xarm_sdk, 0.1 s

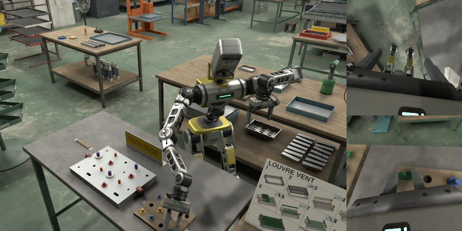R 665 -528 36, 57 -48 -67, -65 -76 0, 34. L 402 34 312, 0 0 -100, 0 -100 0, 110. Base. Camera 1430 -791 1051, -82 29 -50, 34 94 0
right.set_servo_cartesian([664.5, -527.9, 35.7, -179.6, -48.1, -40.9])
right.set_gripper_position(259)
left.set_servo_cartesian([401.8, 34.2, 312.1, 180.0, -0.1, 0.0])
left.set_gripper_position(850)
base.move(0.0, 0.0, 0.0)

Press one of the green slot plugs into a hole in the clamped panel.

right.set_servo_cartesian([663.9, -528.0, 35.9, -179.5, -48.0, -41.0])
left.set_servo_cartesian([401.8, 34.5, 312.0, 180.0, 0.0, 0.0])
